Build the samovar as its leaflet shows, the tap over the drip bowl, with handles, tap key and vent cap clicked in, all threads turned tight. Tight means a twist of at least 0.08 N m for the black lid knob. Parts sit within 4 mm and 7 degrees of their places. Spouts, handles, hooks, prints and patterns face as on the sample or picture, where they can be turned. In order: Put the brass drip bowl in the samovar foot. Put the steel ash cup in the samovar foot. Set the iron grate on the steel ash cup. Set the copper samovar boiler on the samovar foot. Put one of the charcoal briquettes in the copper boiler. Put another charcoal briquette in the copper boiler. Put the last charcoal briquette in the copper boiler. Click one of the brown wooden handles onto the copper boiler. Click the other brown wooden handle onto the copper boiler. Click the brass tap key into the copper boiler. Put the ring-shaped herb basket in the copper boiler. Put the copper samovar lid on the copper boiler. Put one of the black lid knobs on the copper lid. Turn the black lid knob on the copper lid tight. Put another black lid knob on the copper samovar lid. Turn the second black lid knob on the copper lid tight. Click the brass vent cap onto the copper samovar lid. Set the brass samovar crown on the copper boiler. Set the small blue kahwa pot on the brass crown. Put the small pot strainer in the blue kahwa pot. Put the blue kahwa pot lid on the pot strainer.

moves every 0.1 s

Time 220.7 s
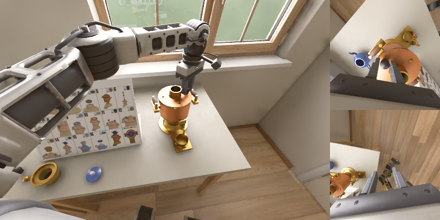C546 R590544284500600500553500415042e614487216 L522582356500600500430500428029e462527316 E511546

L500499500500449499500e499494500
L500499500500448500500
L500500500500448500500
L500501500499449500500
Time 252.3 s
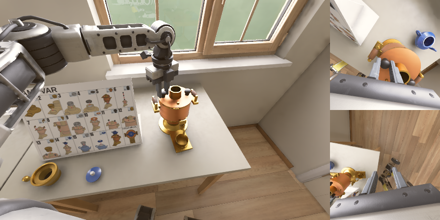C546 R590544284500600500553500415042e614487216 L497582350500600500580500561024e432525317 E511546

hold
L500500500500511500500
L500500500500532500500e501497500
L500500500500547500500
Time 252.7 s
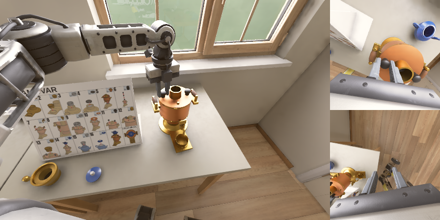C546 R590544284500600500553500415042e614487216 L497581350500600500594500533024e432524317 E511546

L500500500500552500500
L500500500500552500500
L500500500500552500500
L500500500500552500500
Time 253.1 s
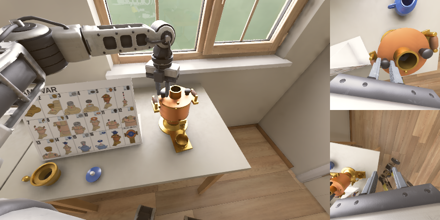C546 R590544284500600500553500415042e614487216 L497581350500600500591500458024e432525317 E511546

L500500500500552500500
L500500500500552500500
L500500500500552500500
L500500500500553499500
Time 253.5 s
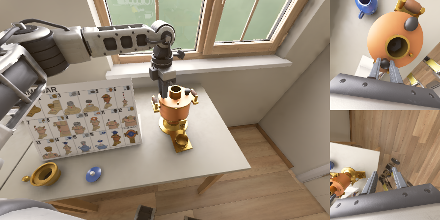C546 R590544284500600500553500415042e614487216 L497581350500600500535500406024e432526317 E511546

L500500500500553499500
L500500500500552500500
L500500500500552500500
L500500499500552500500
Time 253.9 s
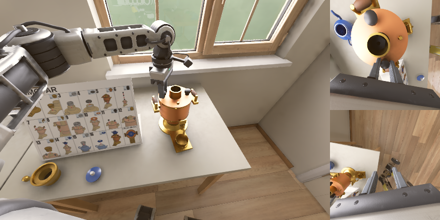C546 R590544284500600500553500415042e614487216 L497582350500600499459500409024e432527317 E511546

L500500499500552500500
L500500500500552500500
L500500500500552500500e501497500
L500500500500552499500
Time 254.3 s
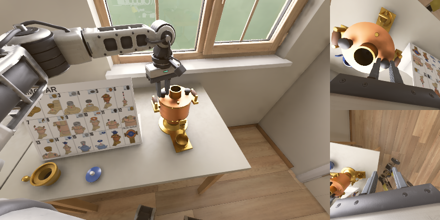C546 R590543284500600500553500415042e614487216 L497581350500600500407500464024e432526317 E511546

L500500500500553499500
L500500500500553500500
L500500500500552500500
L500500500500552499500
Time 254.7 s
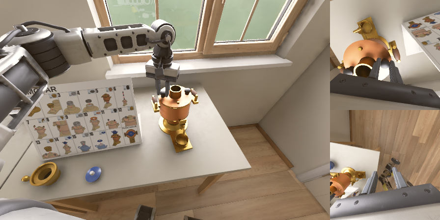C546 R590543284500600500553500415042e614487216 L497581350500600500408500540024e432527317 E511546

L500500500500552499500
L500500500500540500500
L500500500500520500500
hold
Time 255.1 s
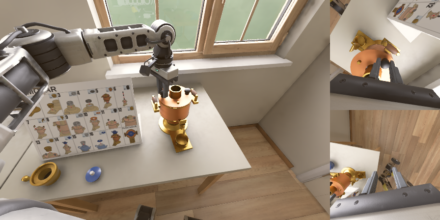C546 R590543284500600500553500415042e614487216 L497581350500600500436500577024e432527317 E511546

hold
L500500500500500499510
L500500500500500499505
hold
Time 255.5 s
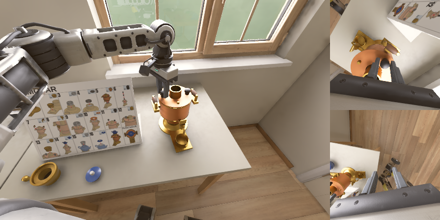C546 R590543284500600500553500415042e614487216 L497581350500600500436500577029e432528317 E511546

hold
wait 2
L500500500500478500500
L500500500500457500500
L500500500499449500500
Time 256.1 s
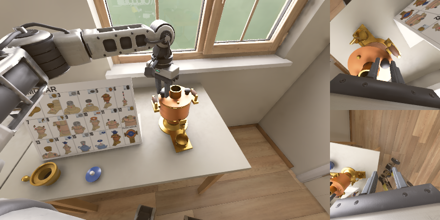C546 R590543284500600500553500415042e614487216 L497581350501600500416500554029e432528317 E511546

L500500500499448500500
L500500500500448501500e501497500
L500500500500448501500
L501500500500448500500
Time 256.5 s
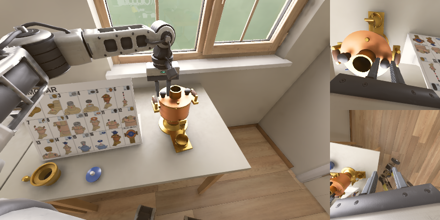C546 R590544284500600500553500415042e614487216 L497582350500600500402500480029e432527317 E511546

L500500500500448500500
L500500500500448500500
L500500500500448500500e498496499
L500500500500448500500
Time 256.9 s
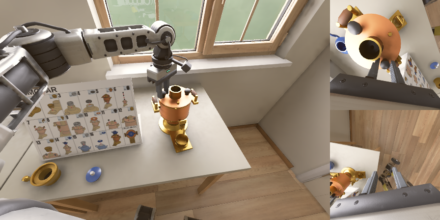C546 R590544284500600500553500415042e614487216 L497582350500600500445500417029e432527317 E511546

L500499500500448500500
L500500500500448500500
L500500500500448500500
L500500500500447500500
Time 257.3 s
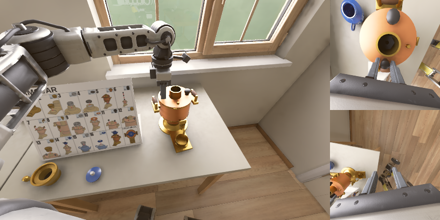C546 R590544284500600500553500415042e614487216 L497582350500600500519500402029e432526317 E511546

L500500500500447500500
L500500500500448500500
L500500500500448500500
L500500500500448500500e501496500
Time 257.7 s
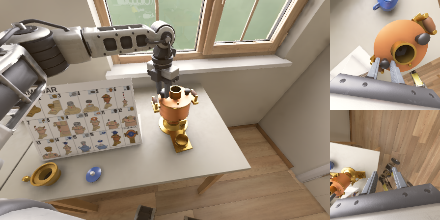C546 R590544284500600500553500415042e614487216 L497582350500600500583500444029e432526317 E511546

L500500500500448500500
L500500500500448500500
L500500500500448500500
L500500500500448500500
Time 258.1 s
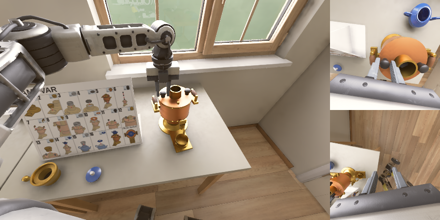C546 R590544284500600500553500415042e614487216 L497581350500600500600500508029e432524317 E511546

L500500500499452500500
L500500500499470500500
L500500500500489500500
hold
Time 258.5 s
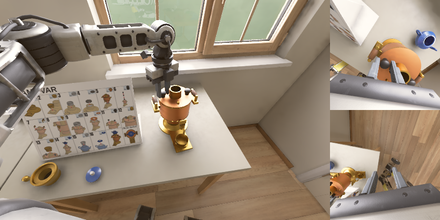C546 R590544284500600500553500415042e614487216 L497581350500600500580500560029e432524317 E511546

hold
L500500500500500500487
hold
hold
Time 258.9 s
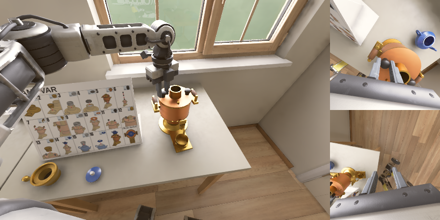C546 R590544284500600500553500415042e614487216 L497581350500600500580500560024e432524317 E511546

hold
L500500500500504500500
L500500500500522500500
L500500500500542500500
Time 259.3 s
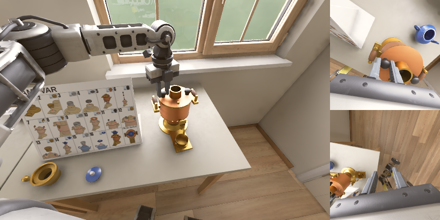C546 R590544284500600500553500415042e614487216 L497581350500600500591500541024e432524317 E511546

L500500500500551500500
L500500500500553500500
L500500500500553500500e500500500
L500500500500553500500
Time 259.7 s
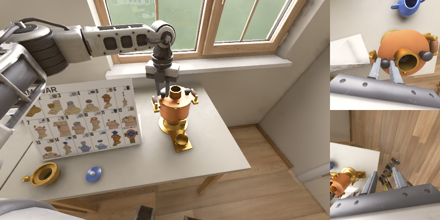C546 R590544284500600500553500415042e614487216 L497582350500600499596500474024e433525317 E511546

L500500500500553500500
L500500500500553499500
L500500500500553499500
L500500500500553500500
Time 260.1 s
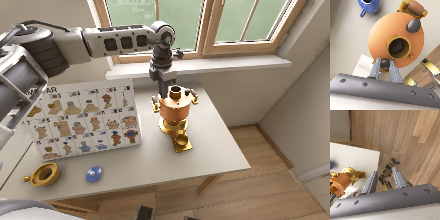C546 R590544284500600500553500415042e614487216 L497582350500600499540500408024e432526317 E511546

L500500500500553500500
L500500500500553499500
L500500499500553499500
L500500499500554499500
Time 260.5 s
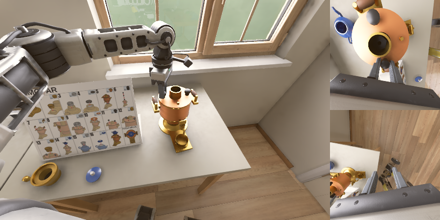C546 R590544284500600500553500415042e614487216 L497582350500600500463500407024e432527317 E511546

L500500500500554500500e501497500
L500500500500553500500
L500500500500553499500
L500500500500553499500
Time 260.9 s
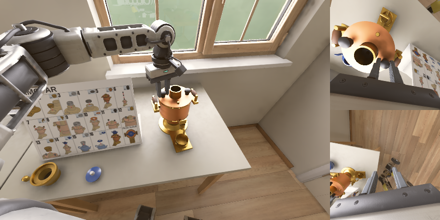C546 R590543284500600500553500415042e614487216 L497581350500600499408500461024e432526317 E511546

L500501500500553500500
L500501500500552500500
L500500500500545499500
L500500500500536499500
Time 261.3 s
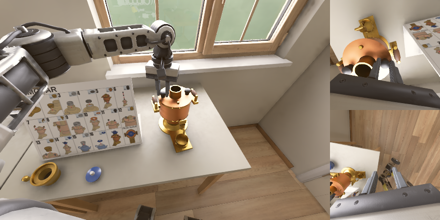C546 R590543284500600500553500415042e614487216 L497581350500600500405500531024e432527317 E511546

L500500500500527500500
L500500500500521500500
L500500499500515500500
L500500499500511499500
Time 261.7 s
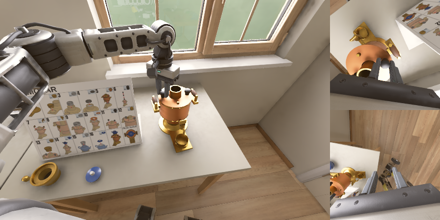C546 R590543284500600500553500415042e614487216 L497581350500600500416500554024e432528317 E511546

hold
hold
hold
L500500499499500500510
L500500500500500500505
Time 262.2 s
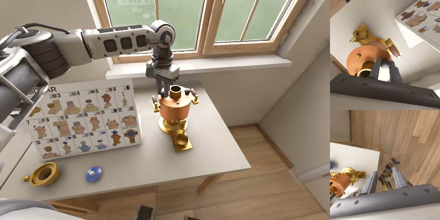C546 R590543284500600500553500415042e614487216 L497581350500600500419500558032e432528317 E511546

hold
hold
hold
hold
L500500500500499500487
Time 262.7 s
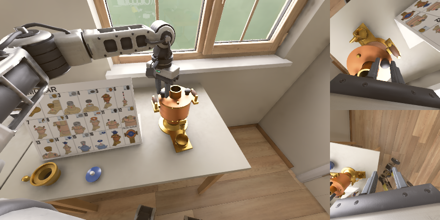C546 R590543284500600500553500415042e614487216 L497581350500600500419500558024e432528317 E511546

hold
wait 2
L500500500500501500500
L500500500500504500500
L500500500500505500500
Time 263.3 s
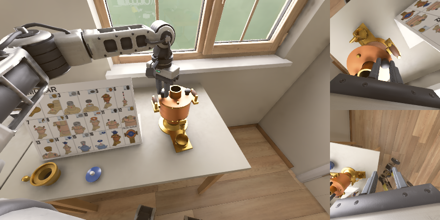C546 R590543284500600500553500415042e614487216 L497581350500600500420500560024e432528317 E511546

L500500499499506500500
L500500499499505500500
hold
hold
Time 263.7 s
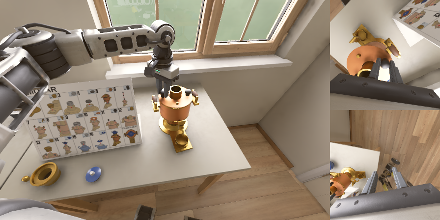C546 R590543284500600500553500415042e614487216 L497581350500600500423500564024e432528317 E511546

hold
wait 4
L500500499500500500510
L500500499500500500505
hold
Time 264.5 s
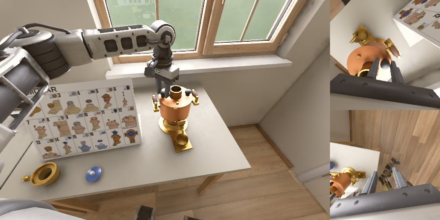C546 R590543284500600500553500415042e614487216 L497581350500600500423500563029e432528317 E511546

L500500501
hold
hold
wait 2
L500494500
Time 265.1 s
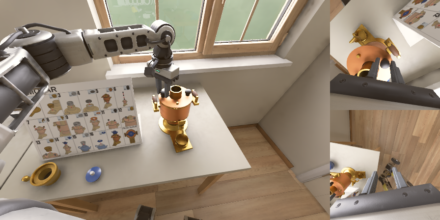C546 R590543284500600500553500415042e614487216 L497581350500600500423500564029e432528317 E511546

L500487499
L499478499500499500500
L496472498500498500500
L488475495500494500500
